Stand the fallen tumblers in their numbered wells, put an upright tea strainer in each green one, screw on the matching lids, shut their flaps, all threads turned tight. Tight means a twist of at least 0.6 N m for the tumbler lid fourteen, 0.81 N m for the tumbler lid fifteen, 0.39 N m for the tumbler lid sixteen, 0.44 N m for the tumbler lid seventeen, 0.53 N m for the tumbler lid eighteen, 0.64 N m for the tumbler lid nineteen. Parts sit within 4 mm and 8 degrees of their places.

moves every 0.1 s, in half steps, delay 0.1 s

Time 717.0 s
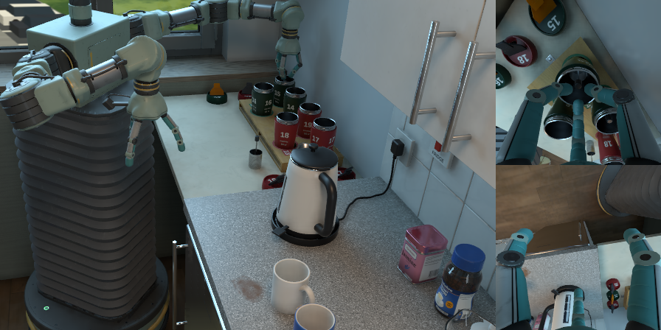C531 R451677561500600500540500592142t500418647i571541647m429541647e390640532 L550704768500600500599500513023t500520646i517490646m483490647e479649778

L517460438
L527484404
L534504381
L534514379
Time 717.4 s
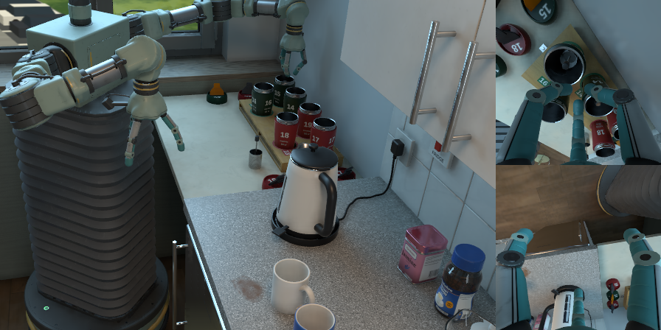C531 R450677561500600500540500592142t500418647i571541647m429541647e390640532 L554700754500600500599500513023t500520646i517490646m483490647e485646770

L527526404
L515534437500500500500
L505532472
L499526490
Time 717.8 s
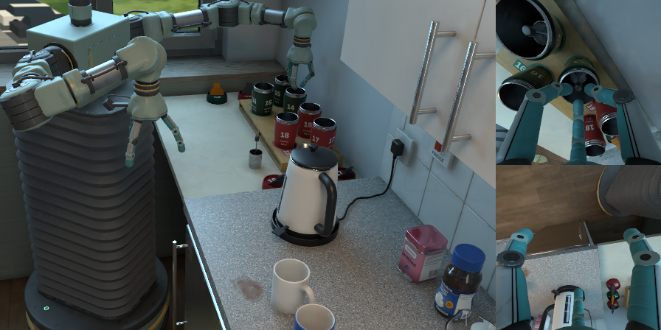C531 R451678561500600500539500592142t500418647i571541647m429541647e390640532 L558705740500600500599500513023t500520646i517490646m483490647e490649762

L498514500
hold
hold
hold
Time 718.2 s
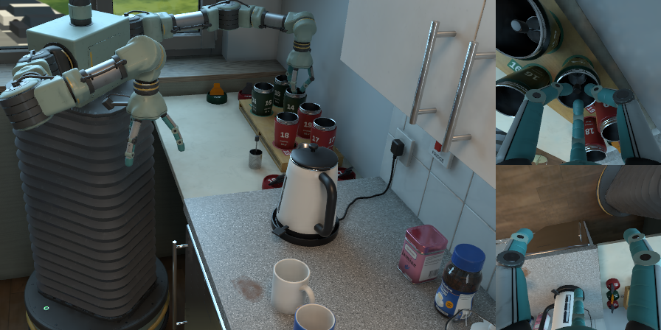C531 R450677561500600500540500592142t500418647i571541647m429541647e390640532 L559708740500600500599500513023t500520646i517490646m483490647e491650761

L496496500
Lt500497501i497502501m504502500
L494498499t500496501
L492502497t500496500i496502500m505503500
L493506495t500494500i495503500m505503500
